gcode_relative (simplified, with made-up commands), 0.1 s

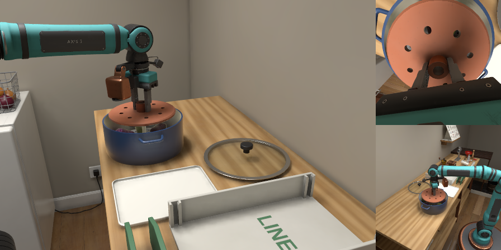R 593 14 1012, 0 0 -100, 47 -88 0, 40. Camera 192 -942 1381, 48 79 -39, 85 -53 -2

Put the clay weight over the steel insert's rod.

G91 G1 X0.1 Y-0.2 Z-15.0 A0.0 B0.0 C0.0 S29.8
